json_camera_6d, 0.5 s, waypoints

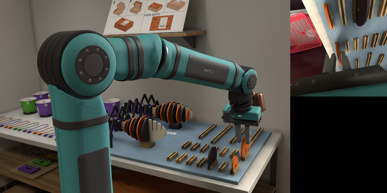R 331 144 1034, 19 88 43, -84 -7 53, 18. Camera 475, -6 -97 -22
{"arm": {"position": [0.331, 0.144, 1.034], "rotation": [-0.503, 0.463, -0.729, -0.842, -0.074, 0.534], "gripper": 0.018}}

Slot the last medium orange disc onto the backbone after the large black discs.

{"arm": {"position": [0.331, 0.148, 1.034], "rotation": [-0.503, 0.464, -0.729, -0.842, -0.073, 0.534], "gripper": 0.000}}
